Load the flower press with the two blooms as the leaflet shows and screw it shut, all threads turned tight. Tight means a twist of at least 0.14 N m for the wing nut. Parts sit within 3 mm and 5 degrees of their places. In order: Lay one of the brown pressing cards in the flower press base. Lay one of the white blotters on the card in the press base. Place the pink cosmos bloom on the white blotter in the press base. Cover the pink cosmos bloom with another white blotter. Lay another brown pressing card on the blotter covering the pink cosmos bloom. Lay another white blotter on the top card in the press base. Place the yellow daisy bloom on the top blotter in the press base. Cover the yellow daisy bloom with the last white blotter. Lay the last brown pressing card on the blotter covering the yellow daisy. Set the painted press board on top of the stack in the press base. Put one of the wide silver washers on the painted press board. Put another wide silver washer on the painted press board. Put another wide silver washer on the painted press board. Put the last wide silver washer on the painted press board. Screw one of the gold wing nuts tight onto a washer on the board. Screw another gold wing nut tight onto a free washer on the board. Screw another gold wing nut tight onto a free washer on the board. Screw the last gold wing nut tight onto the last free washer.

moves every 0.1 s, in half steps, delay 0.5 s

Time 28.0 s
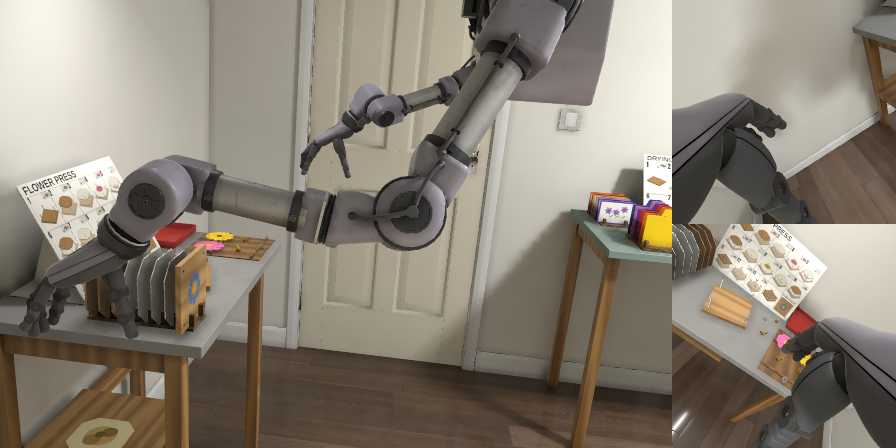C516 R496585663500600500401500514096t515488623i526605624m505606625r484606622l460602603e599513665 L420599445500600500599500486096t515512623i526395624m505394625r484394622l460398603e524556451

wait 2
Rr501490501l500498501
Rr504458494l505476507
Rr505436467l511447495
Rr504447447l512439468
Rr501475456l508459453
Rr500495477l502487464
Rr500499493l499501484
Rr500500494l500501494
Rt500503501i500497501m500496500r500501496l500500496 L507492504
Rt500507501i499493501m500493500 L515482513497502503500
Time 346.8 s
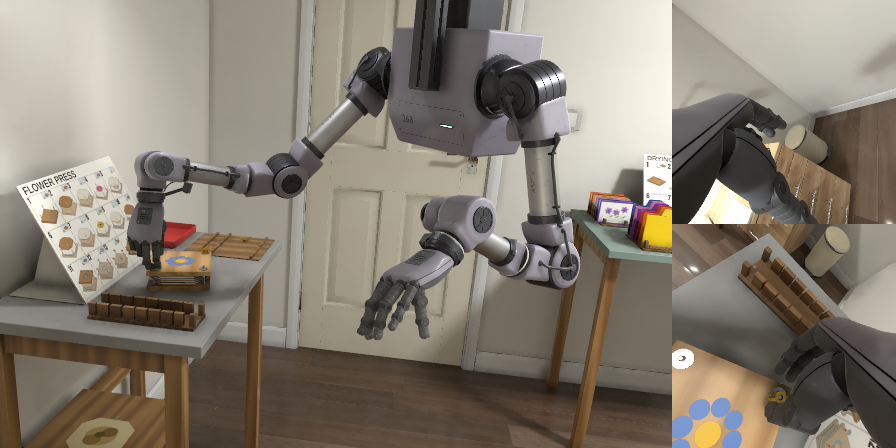C516 R398633609497591542504542409032t515524624i523570626m505570625r489540566l473537560e471583635 L528610478491596472584522549096t515512623i526395624m505394625r484394622l460398603e612602548

R500510500
hold
hold
hold
R501500498t500504500i500496500m500497500
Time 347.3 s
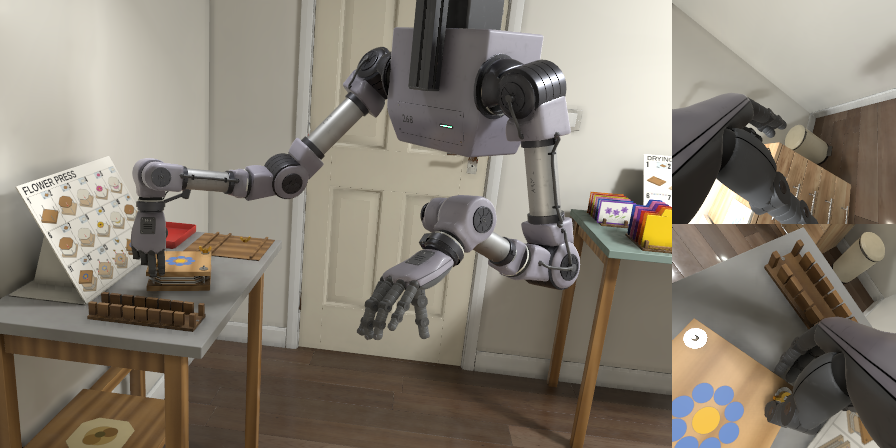C516 R399637610492588547515548414032t515524624i523570626m505570625r489540566l473537560e472583631 L528610478491596472584522549096t515512623i526395624m505394625r484394622l460398603e612602548

R501500496t500505499i500497499m500498499l500500499
Rt501515497i499493498m500494498r500500498l500500498
Rt502525492i499489496m500490496r500500497l500500497
Rt503531489i499487496m500488496
Rt503526490i499488497m500489496r500500497l500500497
Rt503524491i499487497m500487496r500500497
Rt502524491i499487496m500487495l500500498
Ri499486496m500486495r500500497l500500498
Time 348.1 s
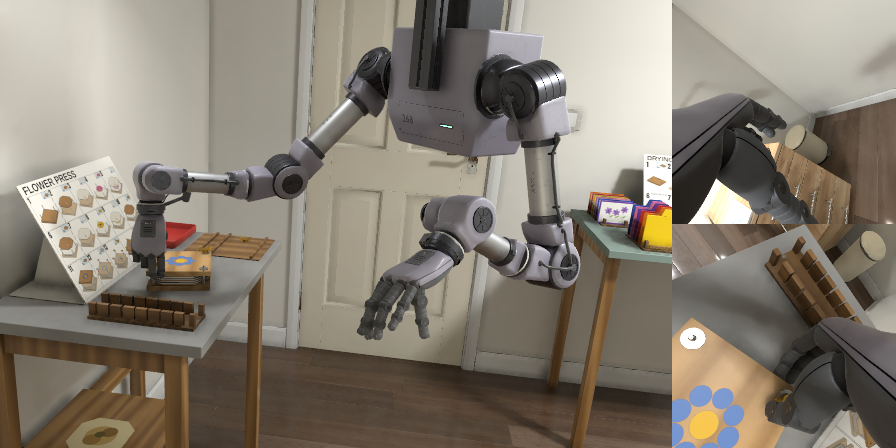C516 R399639609492588548515548414027t515525624i522567625m505567624r489540566l473537559e472583631 L528610478491596472584522549096t515512623i526395624m505394625r484394622l460398603e612602548

Ri499487496r500501497l500501498
Rl500501498
Rr500501498l500501498
Rr500501498l500501498
Ri499488496
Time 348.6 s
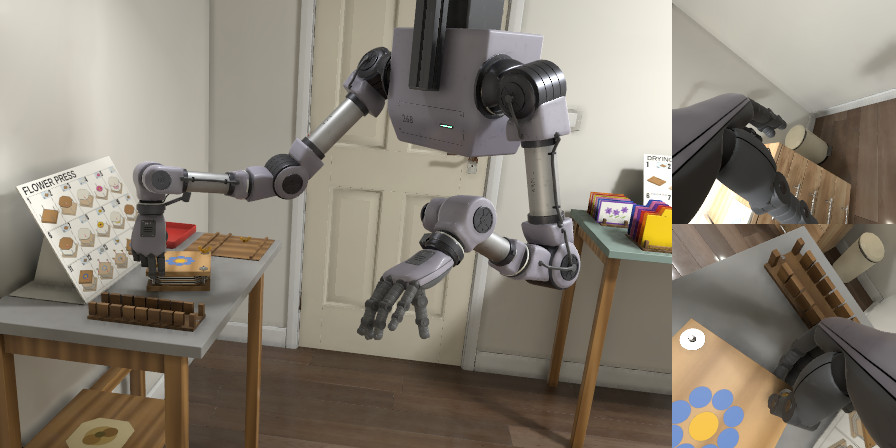C516 R399639609492588547515548413018t515532623i522564624m505565624r489540561l473537555e472583631 L528610478491596472584522549096t515512623i526395624m505394625r484394622l460398603e612602548

Rm500487494r500501499l500501499
Rr500501499l500501499
Rr500501499
hold
hold
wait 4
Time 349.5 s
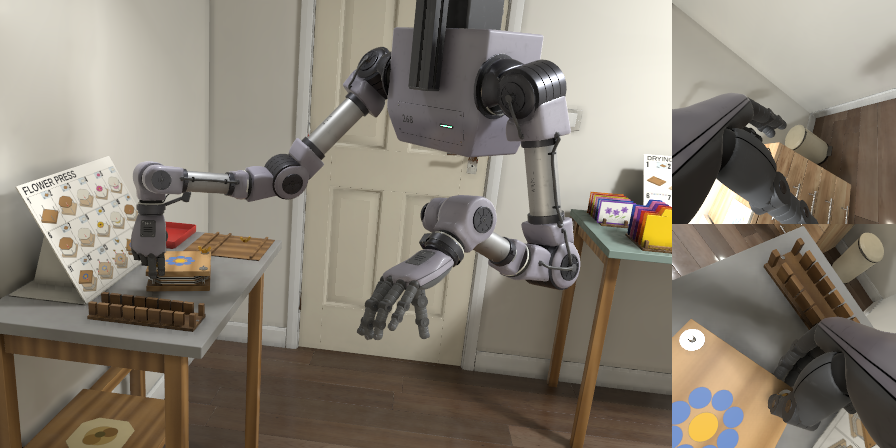C516 R399639609492588547515547413017t515531623i522563624m505564624r488543556l472540551e472583631 L528610478491596472584522549096t515512623i526395624m505394625r484394622l460398603e612602548

hold
hold
hold
hold
hold
hold
hold
Rt502524491
hold
hold
hold
hold
hold
Rm500486493
hold
hold
Rt502524491m500487494
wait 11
Rm500486493
hold
hold
Rt501518494i499491497m500490495
Rt500506498i500497499m500496498
Rt500499500i500501500m500501500
hold
Ri500501500m500502500
Rt500500499
Rt500498500i500503500m500503500
Rt500497500i500503500
R500498500t500497500i500503500m500501500
R499488502t500497500m500501501r500499503l500499502
R499478504m500501501r500499505l501498505
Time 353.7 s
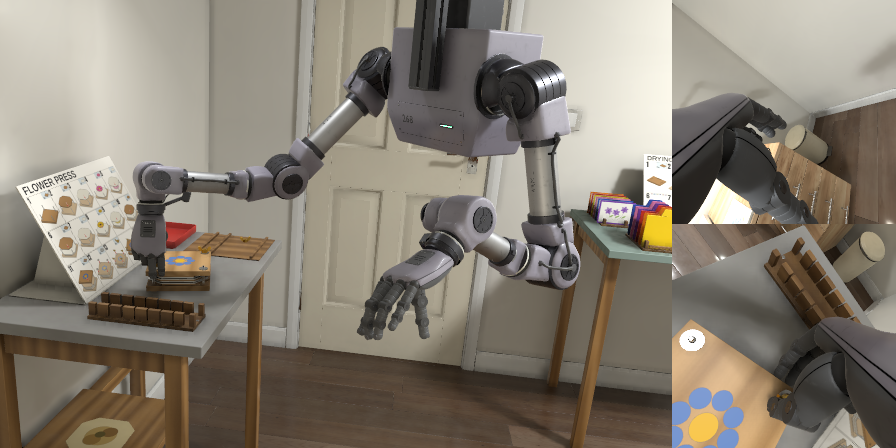C516 R399639609492588547515548414022t515529623i522565625m505566623r488543556l472540551e472583631 L528610478491596472584522549096t515512623i526395624m505394625r484394622l460398603e612602548

R499470504t500498501i500501500m500502501r500499505l501498507
R499468502i500501501r500499505
R500480500i500501501r500499505l500500504
Rm500501501r500499505
Rr500499503
Rl500500501
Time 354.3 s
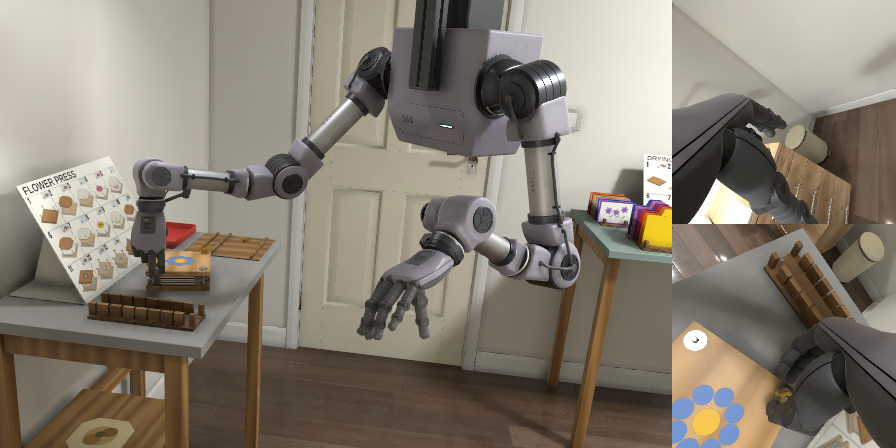C516 R399636609492588547515548414029t515525623i522569625m505568624r488542559l473538554e472583631 L528610478491596472584522549096t515512623i526395624m505394625r484394622l460398603e612602548

R501502498t501502500i500498500m500498500
R499512496
R500524492t501510498i500494498m500495498r500500499l500500499
R500526494t500501500i500499500m500498500r500500501l500499500
R501522498t500505499i500497499m500497499r500500499l500500499
R498516499t500496501i500502501m500501501r500500501l500500501
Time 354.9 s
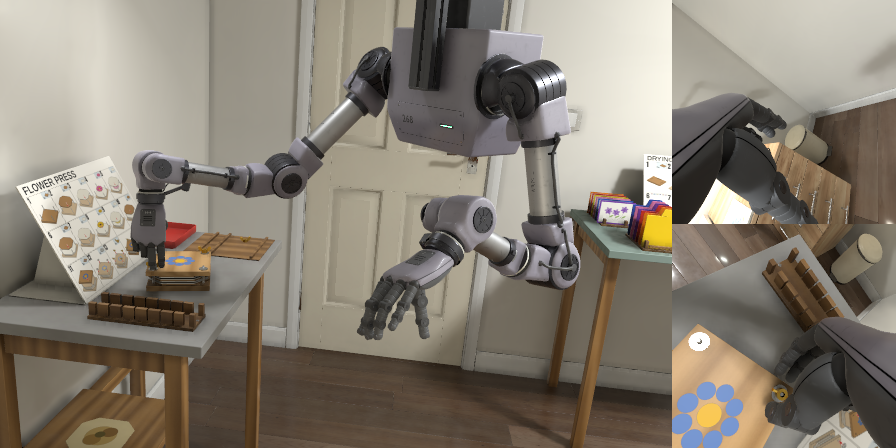C516 R399632610492588547515548414031t514524624i523570626m505570625r489540566l473538559e471583632 L528610478491596472584522549096t515512623i526395624m505394625r484394622l460398603e612602548

R500512500t500498501
hold
hold
hold
Rt500503500i500498500m500498500
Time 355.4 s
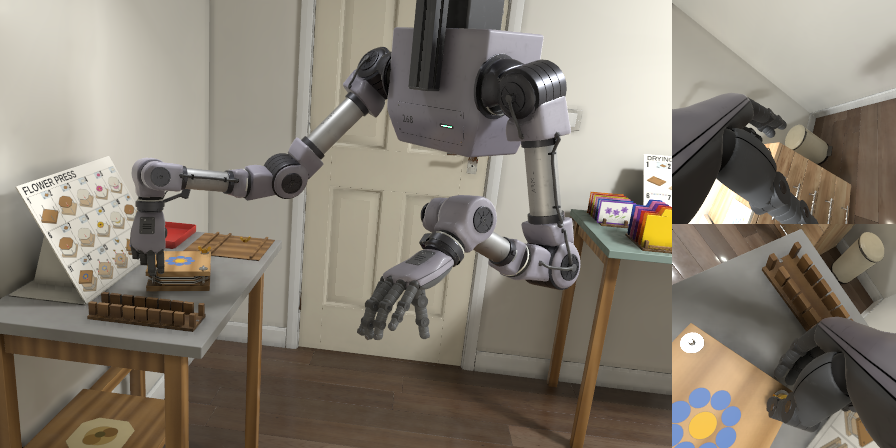C516 R399637608492588547515548414023t515528624i522566625m505566625r489540566l473537559e471583630 L528610478491596472584522549096t515512623i526395624m505394625r484394622l460398603e612602548

Rt500504500m500499500
Rt501512497i500494498m500495498r500500498l500500498
Rt502519494i499491497m500492497r500500497l500500497
hold
Rt502524491i499490497m500491496r500500497l500500497
Rt503527489i499488496m500489495r500500497
Rt503528488i499487496m500488495l500500498
